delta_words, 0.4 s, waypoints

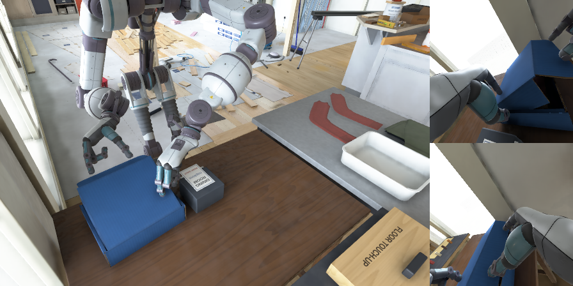R -330 576 633, 55 44 -71, -79 1 -61, 72, tips 22 -5 154, 21 121 155, 8 55 93. L -133 623 568, -12 95 -28, 38 31 87, 27, tips 21 -25 153, 22 -91 155, 9 -54 93. Base. Camera 736, 2 61 79, 100 -3 0

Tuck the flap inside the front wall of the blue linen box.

R right 1 down 2 tipaway 0 open 1t499499500i500500500m500500500 L right 1 down 1 tipaway 0 close 1t500500500i500501499m500500500 B500500500
